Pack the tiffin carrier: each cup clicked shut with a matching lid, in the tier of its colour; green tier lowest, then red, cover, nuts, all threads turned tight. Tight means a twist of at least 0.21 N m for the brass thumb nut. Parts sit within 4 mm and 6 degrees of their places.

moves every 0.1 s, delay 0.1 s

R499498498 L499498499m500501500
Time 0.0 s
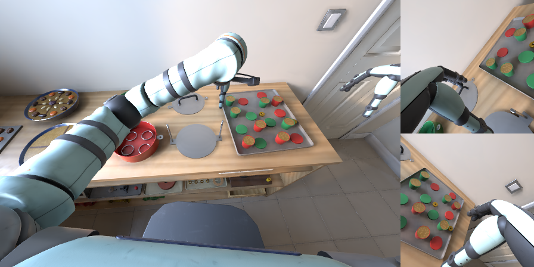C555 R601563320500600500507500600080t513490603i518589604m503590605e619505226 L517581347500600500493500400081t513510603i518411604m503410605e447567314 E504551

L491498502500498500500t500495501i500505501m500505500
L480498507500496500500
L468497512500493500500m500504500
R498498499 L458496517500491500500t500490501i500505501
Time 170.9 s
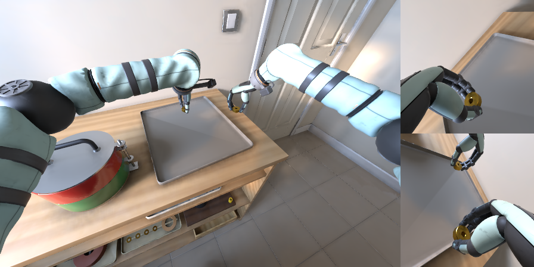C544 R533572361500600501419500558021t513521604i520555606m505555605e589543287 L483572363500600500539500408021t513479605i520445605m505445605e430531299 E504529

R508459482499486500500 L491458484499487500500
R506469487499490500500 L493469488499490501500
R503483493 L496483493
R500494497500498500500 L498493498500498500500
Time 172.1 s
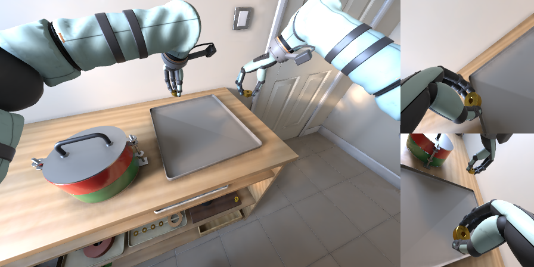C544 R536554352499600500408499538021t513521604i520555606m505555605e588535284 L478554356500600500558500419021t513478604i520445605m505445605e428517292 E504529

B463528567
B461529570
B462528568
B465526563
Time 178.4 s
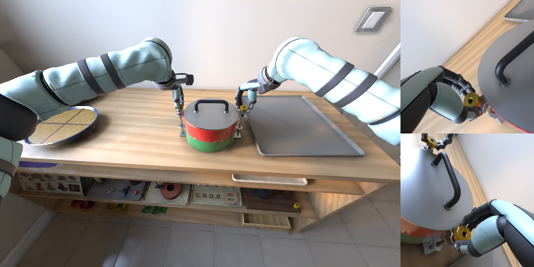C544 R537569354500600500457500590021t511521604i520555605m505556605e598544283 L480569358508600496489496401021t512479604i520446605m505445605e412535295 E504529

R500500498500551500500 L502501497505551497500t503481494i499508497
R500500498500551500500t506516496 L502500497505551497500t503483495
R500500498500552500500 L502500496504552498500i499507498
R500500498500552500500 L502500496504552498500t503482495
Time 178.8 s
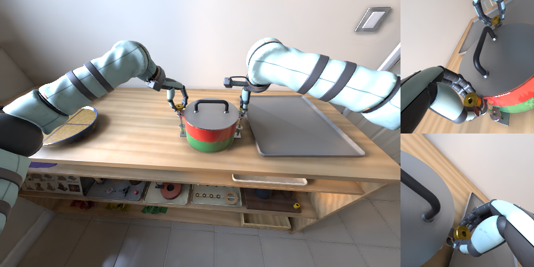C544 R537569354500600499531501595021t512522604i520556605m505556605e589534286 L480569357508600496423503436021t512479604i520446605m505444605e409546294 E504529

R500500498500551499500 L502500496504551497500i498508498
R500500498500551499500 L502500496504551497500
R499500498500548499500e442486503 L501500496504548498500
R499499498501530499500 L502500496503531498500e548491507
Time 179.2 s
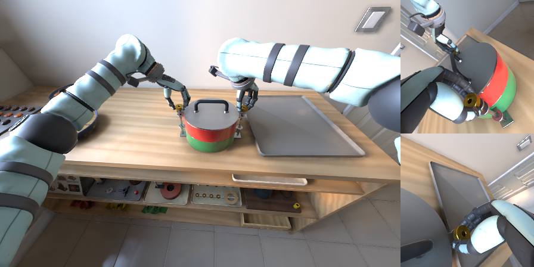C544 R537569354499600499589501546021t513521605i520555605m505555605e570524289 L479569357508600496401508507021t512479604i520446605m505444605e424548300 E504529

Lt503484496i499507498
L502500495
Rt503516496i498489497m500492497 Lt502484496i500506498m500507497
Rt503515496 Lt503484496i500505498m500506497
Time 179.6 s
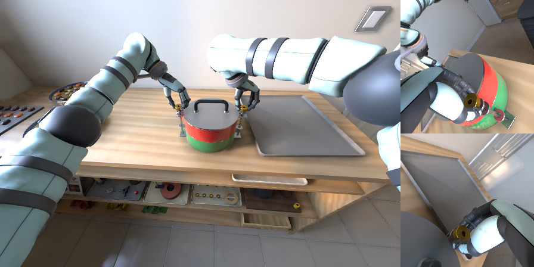C544 R537569354500600500598500522021t513521605i520556605m505555605e560521289 L479569356508600497406509533021t512480604i519447605m505445605e434546301 E504529

Rt502512497i499492498m500494498 L501500497500500501500t502488497i500503499m500504498
R500499497500497500500t501504499i500497499m500498499 L501500498501497505500t501496500i499501500m500502500
R500499496500491500500t500499500i501500500m500501500 L500499499503491508500t500501500i499500500m500500501
R500499497500479500500t500499500i500501500m500501500 L500499499502479506500t500501500i499499500m500499500
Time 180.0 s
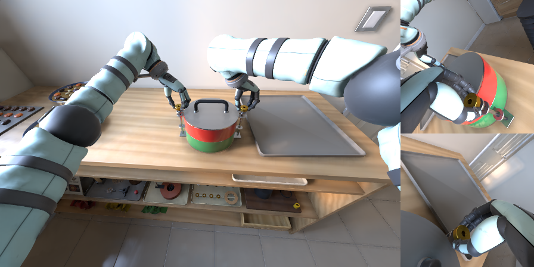C544 R537569354500600500597500523022t513521605i520556606m505556605e561521289 L479569357505600498405505532022t512480604i520446605m505444605e434545301 E504529

R500499498500468501500t499498500i500501500m500502500 L499500499501468502500t500502500i499499500m500499500
R499499499499460501500t499497500i499501500m500502500 L499499499500459500500t500503500i500498500m500498499
R499499499499455500500t499496500i500503500m500505500 L499499499500454499500t500504500i500494500m500495499
R500499499500453500500t500498500i500503499 L500499499500452499500t500502500i500494500
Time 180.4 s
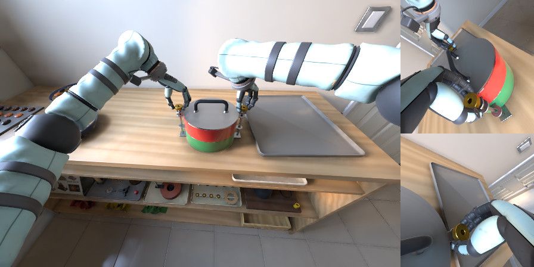C544 R537569353500600500578500563027t513519605i520560606m505558605e574523288 L479569357499600500401499488027t512482605i520443606m505441606e420549299 E504529

R501499499500452501500t500499500 L500499499500452500500t501500500i500495500m500497500
R502499499500452501500i500501500 L501498499501452500500i500499500m500499500
R502499499500452500500 L502498499501452500500m500501500
R501499499500452500500i500499500 L501498499500452499500m500501500
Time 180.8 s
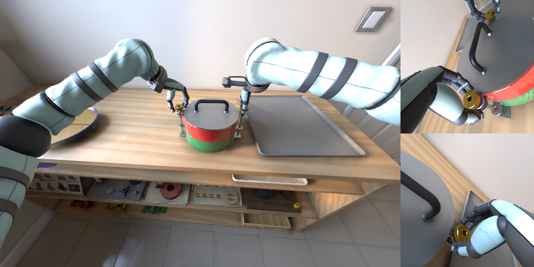C544 R537569353500600500517500599033t513517605i520562605m505562605e592534284 L479569357499600500434499425034t512484605i520437606m505437605e410546295 E504529

R500500500500452501500m500499500 L500499499500452499500
R500500500500452501500 L500499499500452500500
R500500500500452501500 L500498499500452500500
R500499500499452500500 L500498500500452500500
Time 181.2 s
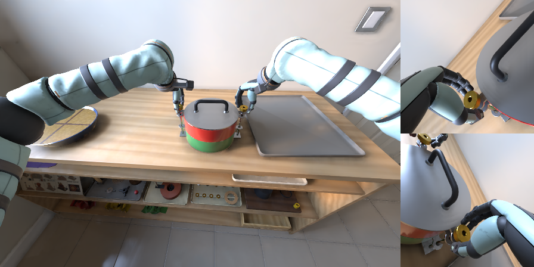C544 R537569354500600500447500585032t513517605i520562605m505562605e598543282 L479569357500600500500500400033t513484605i520438606m505438605e415536296 E504529

R499499499500452500500 L500498499500452500500
R498499499500452500500 L500498499500452501500
R499499498500453500500 L500498498500453501500
R499498498501460500500 L500498498500460500500
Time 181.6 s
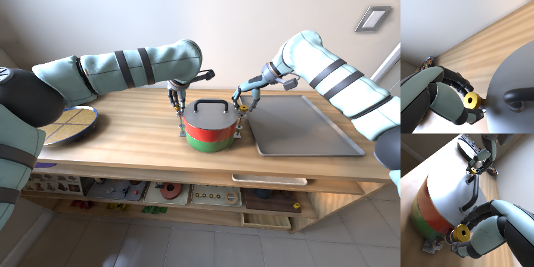C544 R537569354500600499404500528032t513517605i520561605m505561605e589548287 L479569358500600500566500425033t513484605i520438606m505438605e431526298 E504529

R498498498501470500500 L500498498500470500500
R498498497501483499500 L499498498500483500500
hold
hold
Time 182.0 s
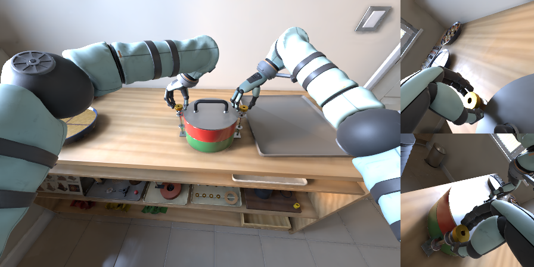C544 R537569354499600500401499483032t513517605i520561605m505561605e574544292 L479569357500600500593500462033t513484605i520438606m505438605e446522297 E504529

hold
R500499498500504499500t500503500i500497500m501497500 L501499497500504500500t500497500i500503500m500503500
R499499498500510500500t500506500i500495500m501495500 L501499497500509500500t500495500i500506500m500505500
R499499498500521500500m500495500 L500499497500520500500t500495500m500505500
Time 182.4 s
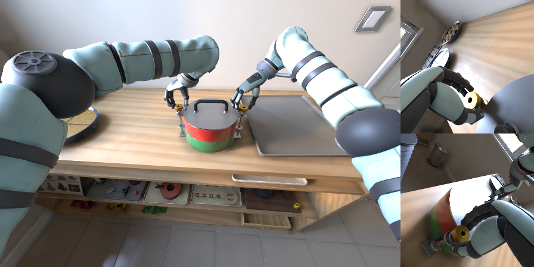C544 R537569354500600500401500484031t513517605i520561605m505561605e575544292 L479569357500600500592500460031t513483605i520439606m505439605e445522297 E504529

R500498498500532500500t500502500i499500500m500499500 L500498497500532500500t500499500i500501500m500501500
R500498497500541500500t501508498i500498499m500498499 L500498498500541499500t500494499i500503499m500502499
R500499497500546500500t502515496i499495499m500495498 L500499498500546499500t501487496i499507497m500506497
R500499498500547501500t502518495i499492498m499492497 L500499498500547499500t501483495i499510497m500509497
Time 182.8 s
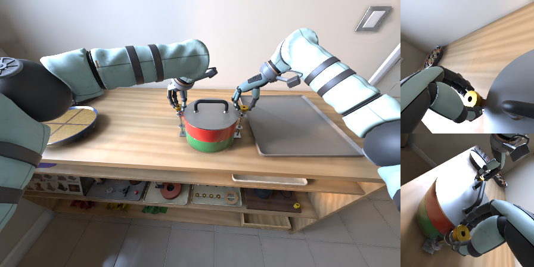C544 R537569354501600500404501529025t512520605i520558605m506557605e589548287 L479569357500600500566500425025t513479604i520441606m505441605e432525297 E504529

R500498498500547501500 L501498498500548500500
R500498498500547501500t503518495i499491498m499490497 L501498498500548500500t502485495i499511498m500510497
R500498498500548501500 L500498498500548500500
R500498498500548500500 L501498498500548500500t503484495
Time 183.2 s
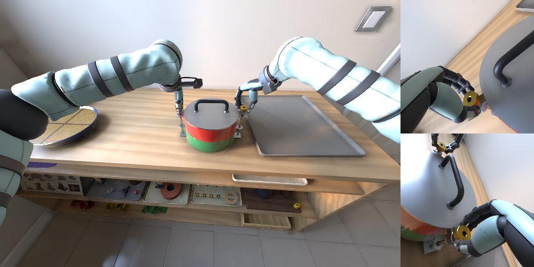C544 R537569353500600500447501585022t511522604i520556605m505557605e599543281 L480569357500600500500500400022t512476604i520442605m505442605e415536296 E504529

R500498498500548500500m500490496 L501498497500548500500t503484495
R500498498500548500500 L501498497500548500500
R500498498500548500500 L501498497500548500500
R500498497500548499500 L501498497499548500500
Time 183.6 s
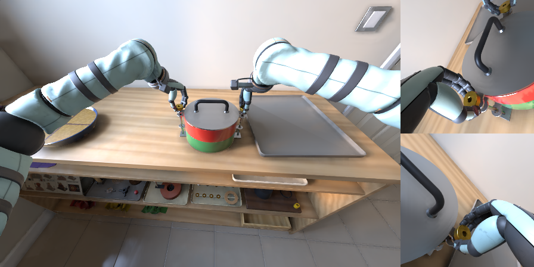C544 R537569353499600500516500599021t512522604i520556605m505557605e593533283 L479569356499600500434500425022t512477604i520443605m505442605e409545294 E504529

R500498497500549499500 L501498497499548500500
R500498497500549499500t502516495 L501498497500549500500
R500498497500547499500 L501498496500548500500
R500498497500540500500 L501498496500541500500
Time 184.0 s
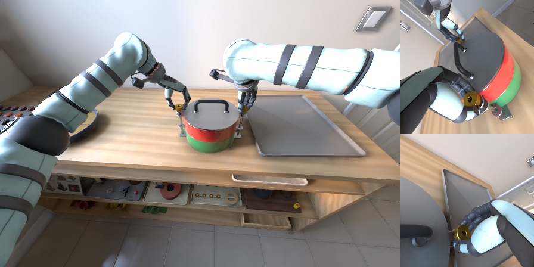C544 R537569353500600500578500563021t513522604i520556605m505557605e575523287 L479569357500600500401500487022t512477604i520443605m505443605e419549298 E504529

R499497497500530500500 L502497496500531501500
R499497497500517500500 L502498495500518501500
Lt503482494m500508497
Rt501517495 Lt503482495i499508498m500506498
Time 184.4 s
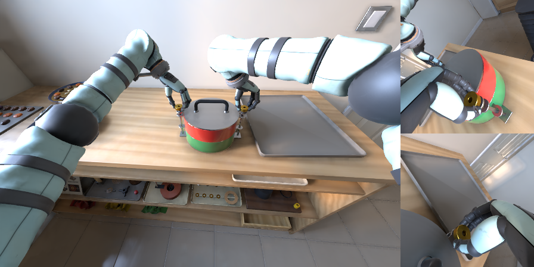C544 R537569353500600501598500522021t513522604i520556605m505557605e561520288 L479569357501600500406501533022t512478604i520444605m505444605e434544300 E504529

hold
Rt500513496i499493498m500493497 Lt503487496i499506498m500505498
R500498497499496500500t500504499i500498499m500497499 L500498496500496501500t501495499i500502499m500502499
R500498497499490500500t500499500i500501500m500501500 L500498497500491501500t500501500i500499500m500499500
R500498497500479500500t500499500i500501500m500501500 L500498497500479501500t500501500i500499500m500499500
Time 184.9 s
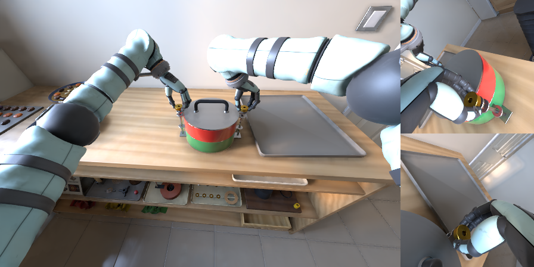C544 R537569353500600500597500523022t513522604i520557605m505557605e561520288 L479569357501600500405501532023t512479604i520444605m505444605e433545300 E504529

R500498497500468500500t499498500i500501500m500502500 L500498497500468501500t501502500i500498500m500498500
R500499498500459500500t499498500i500502500m500502500 L500499498500459501500t501502500i500497500m500498500
R501499499500454501500t500497500i500502500m500503500 L501499498500454500500t501502500i500497500m500497500
R501499499500453501500t500498500 L501499499500453499500
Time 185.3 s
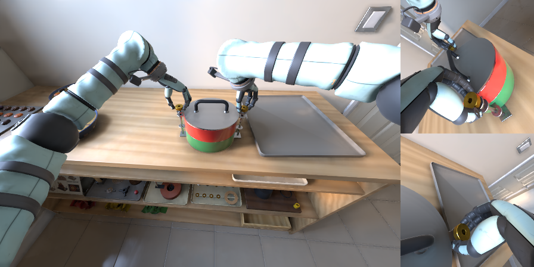C544 R537569353500600500578500563027t513520604i520560605m505560605e575523287 L479569357499600500401499488028t512481604i520441605m505441605e419549298 E504529

R501498499500453500500i499501500 L501499499500453499500t500501500
R501499500500452500500t500499500 L501498499500452500500i500499500
R501499500500452500500 L501498499500452500500e500485499
R501499499500452500500 L501498499500453500500
